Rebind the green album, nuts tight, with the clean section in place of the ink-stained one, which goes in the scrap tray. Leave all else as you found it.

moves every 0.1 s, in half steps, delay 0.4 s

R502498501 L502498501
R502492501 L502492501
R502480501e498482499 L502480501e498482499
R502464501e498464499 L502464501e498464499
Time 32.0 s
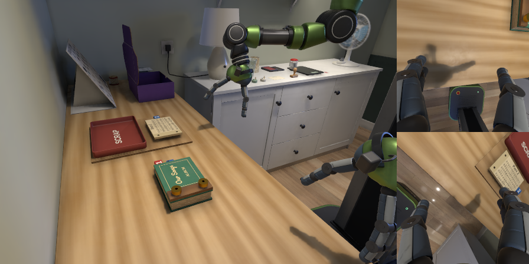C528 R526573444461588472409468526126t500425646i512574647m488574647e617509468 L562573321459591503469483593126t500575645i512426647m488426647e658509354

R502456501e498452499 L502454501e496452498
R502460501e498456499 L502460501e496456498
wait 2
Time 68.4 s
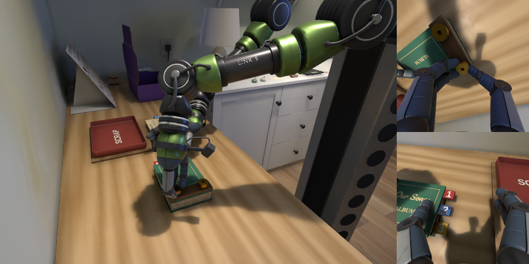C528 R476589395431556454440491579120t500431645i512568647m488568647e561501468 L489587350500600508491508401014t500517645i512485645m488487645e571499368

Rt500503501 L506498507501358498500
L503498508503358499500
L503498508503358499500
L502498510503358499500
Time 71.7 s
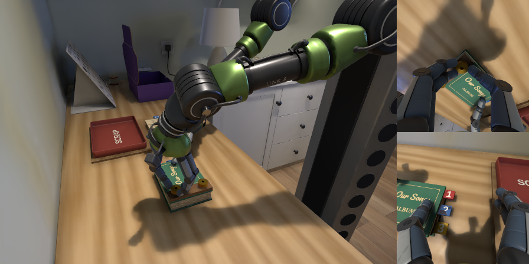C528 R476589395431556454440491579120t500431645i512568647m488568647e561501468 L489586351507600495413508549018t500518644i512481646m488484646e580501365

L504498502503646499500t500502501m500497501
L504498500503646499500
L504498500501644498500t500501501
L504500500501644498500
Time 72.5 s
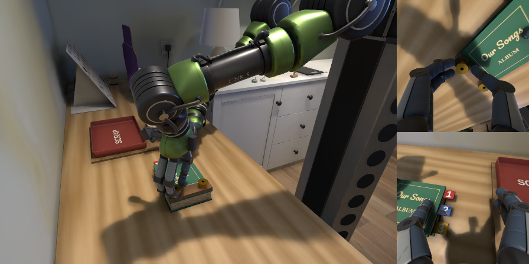C528 R476589395431556454440491579120t500431645i512568647m488568647e561501468 L490586351495600493554508584029t500524645i512477646m488477647e561495360

L502498496498646499500
L500500496498644499500
L500500496498644499500
L501500498498644499500
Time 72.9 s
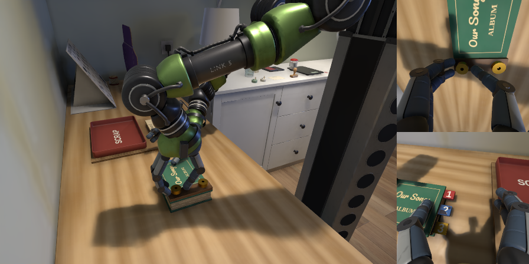C528 R476589395431556454440491579120t500431645i512568647m488568647e561501468 L490586351492600499598508518029t500524646i512477646m488477647e554492362

L499498497498646499500
L499500497498646499500
L499500497498646499500
L498500499498644499500
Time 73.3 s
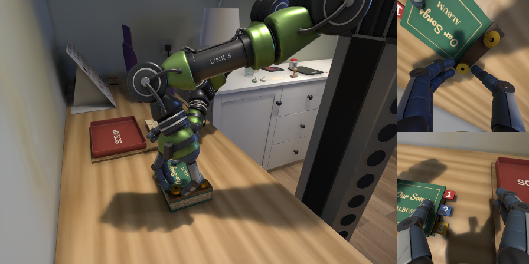C528 R476589395431556454440491579120t500431645i512568647m488568647e561501468 L490586350493600505580508441029t500524646i512477646m488477647e557494365

L498500499497644501500
L497500501499644502500
L500500500499642502500
L498502499499622502500
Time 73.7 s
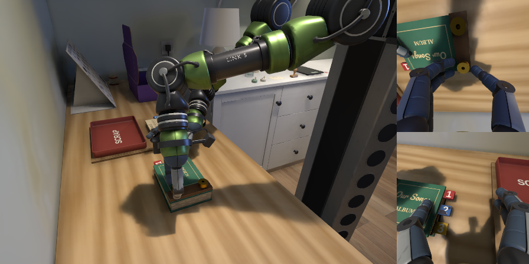C528 R476589395431556454440491579120t500431645i512568647m488568647e561501468 L489586350499600508511508401029t500524646i512477646m488477647e567498368

L498502499498594504500
L496502498498558504500
hold
hold
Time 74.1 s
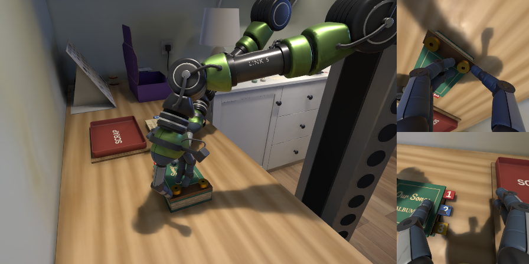C528 R476589395431556454440491579120t500431645i512568647m488568647e561501468 L489586351506600507436509423029t500524646i512477646m488477647e577501368

hold
hold
hold
L503500499500498500500t500492500i500507500m500508500
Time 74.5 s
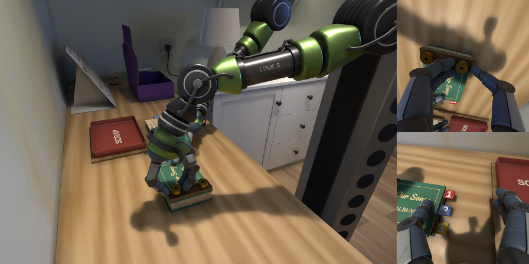C528 R476589395431556454440491579120t500431645i512568647m488568647e561501468 L489586350506600504415507449029t500524646i512477646m488477647e581502368

L503502499500496500500t500498500i500501500m500502500
L503502499500494500500t500492497i500506498m500506498
L503502499500492500500t500495500i500505500m500506500
L501500498500480500500t500496500i500504500m500505500
L503500499500462500500t500503501i500498501
L503502499501428498500t500497499i500502500m500502499
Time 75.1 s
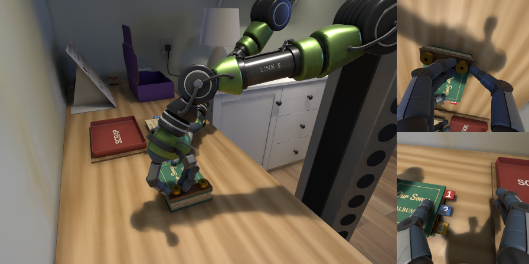C528 R476589395431556454440491579120t500431645i512568647m488568647e561501468 L489586350506600504415507448021t500520646i512481646m488481647e581502368

L504502500501396498500t500489495i500507497m500508496
L503500499500372500500t500481492i500513495m500512495
L504500497498362499500t500481491i500512495m500512495
L505498498498358499500
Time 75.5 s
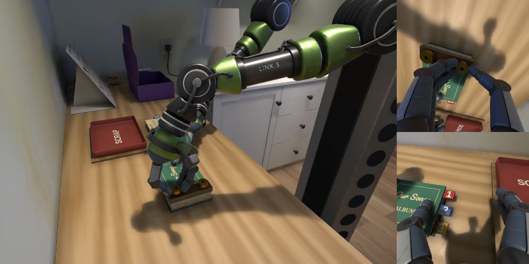C528 R476589395431556454440491579120t500431645i512568647m488568647e561500468 L489587350506600504420507440017t500518646i512483646m488484647e581502368

L506498501498358499500
L506498501498358499500t500483493
L507498503499358497500
L507498503501358498500
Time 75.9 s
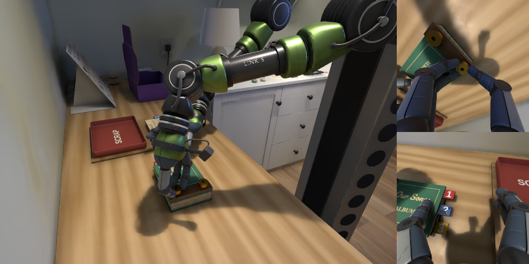C528 R476589395431556454440491579120t500431645i512568647m488568647e561501468 L489587350502600508471508405012t500516644i512486645m488488645e574500368

L506498505501358498500
L506498507501358498500
L504498506501358498500
L503498508503358499500
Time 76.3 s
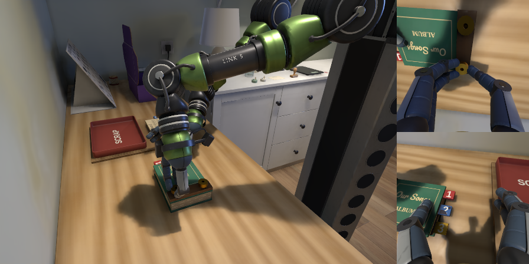C528 R476589395431556454440491579120t500431645i512568647m488568647e561501468 L490587350495600506548508413012t500516644i512486645m488487645e563496367

L501498507503358499500
L501498507503358499500
L499498506503358499500
L497498505504358500500
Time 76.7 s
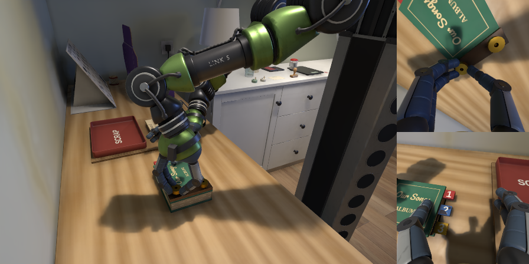C528 R476589395431556454440491579119t500431645i512568647m488568647e561501468 L490587350492600501596508474012t500515644i512486645m488487645e555492364

Rt500502501 L497498505502356501500
L496498505502356501500
L496498505502358501500
L495498502502358501500
